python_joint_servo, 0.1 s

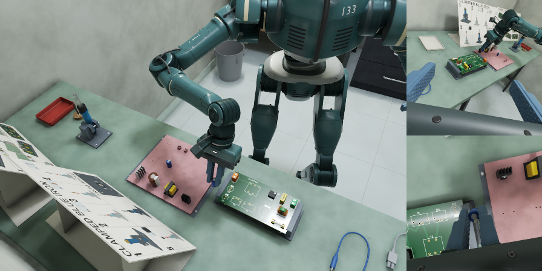R joints 66 47 -66 101 -123 92 66, 529 -253 873, 31 -11 -94, -32 -95 1, 15. L joints 19 28 20 119 -82 91 -29, 423 218 1039, 37 -90 -24, -91 -40 10, 110. Torso joints 335. Base. Camera 970 -136 1562, -64 -19 -74, -20 98 -8
right.servo_j([1.151, 0.820, -1.144, 1.770, -2.143, 1.611, 1.159])
right.gripper.move(0.015)
left.servo_j([0.325, 0.488, 0.354, 2.068, -1.429, 1.583, -0.512])
left.gripper.move(0.110)
torso.move(0.335)
base.move(0.000, 0.000, 0.000)

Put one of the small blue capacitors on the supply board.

right.servo_j([1.172, 0.695, -1.159, 1.681, -2.209, 1.701, 1.380])
right.gripper.move(0.000)
